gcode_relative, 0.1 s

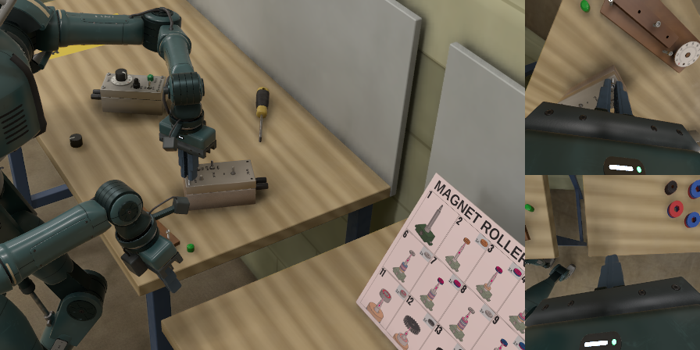R 466 -315 146, 36 9 -93, 71 -67 21, 0. L 438 51 99, 0 0 -100, -89 46 0, 8. Base. Camera 687 -1362 1247, -5 78 -63, 100 8 2

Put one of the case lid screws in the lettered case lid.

T1 G91 G1 X0.0 Y0.0 Z0.0 A0.0 B0.0 C0.0 S0.5
T2 G91 G1 X0.0 Y0.0 Z-1.6 A0.0 B0.0 C0.0 S5.1
